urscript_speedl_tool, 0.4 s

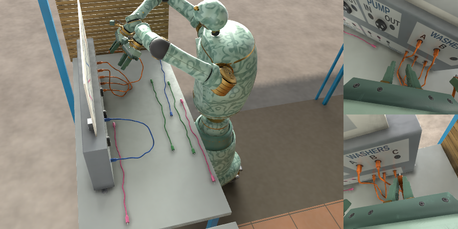R -303 935 1412, -62 77 -16, -25 0 97, 12. L -230 931 1263, -55 77 -31, -50 0 87, 29. Base. Camera 1157, 2 71 70, 100 -3 0

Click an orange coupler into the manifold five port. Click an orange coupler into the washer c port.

speedl(in_tool([0.019, -0.007, 0.056, 0.00, 0.00, 0.00]), a=5) # right
rq_move(254) # right
speedl(in_tool([0.044, -0.136, 0.018, 0.41, 0.01, -0.50]), a=5) # left
rq_move(189) # left
set_base([0.000, 0.000, 0.000])
